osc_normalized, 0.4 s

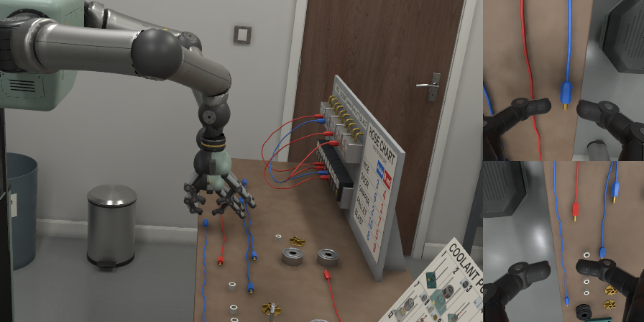R 514 -168 179, 4 -2 -100, 100 0 4, 25, tips 0 -23 129, 23 100 132, 0 21 130, -23 103 129. L 512 67 39, 4 1 -100, -100 2 -4, 26, tips 0 23 129, 23 -102 129, 0 -20 130, -23 -102 129. Base. Camera 478 -1592 818, 7 94 -34, 100 -4 9

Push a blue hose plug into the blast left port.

[0.000, 0.000, 0.000, 0.000, 0.000, 0.000, 0.59, 0.000, 0.000, 0.000, 0.000, 0.000, 0.000, 0.000, 0.000, 0.000, 0.000, 0.000, 0.000, -0.004, -0.015, -0.161, 0.003, 0.005, 0.024, 0.60, 0.000, 0.000, 0.000, 0.000, 0.000, 0.000, 0.000, 0.000, 0.000, 0.000, 0.000, 0.000, 0.000, 0.000, 0.000]
